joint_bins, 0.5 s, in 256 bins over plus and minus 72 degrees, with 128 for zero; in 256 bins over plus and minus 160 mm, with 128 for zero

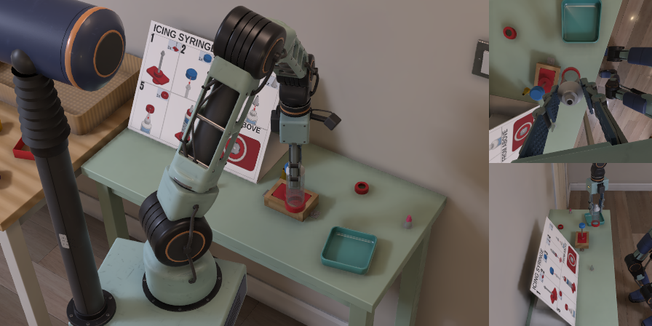R joints 50 23 38 120 -20 44 -100, 417 -119 967, 0 -1 -100, -98 -20 0, 41. Torso joints 381. Base. Camera -867 -442 2191, 70 24 -67, 29 -95 -3

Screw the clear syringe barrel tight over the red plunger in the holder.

134 139 154 104 116 154 52 3 128 128 128 128
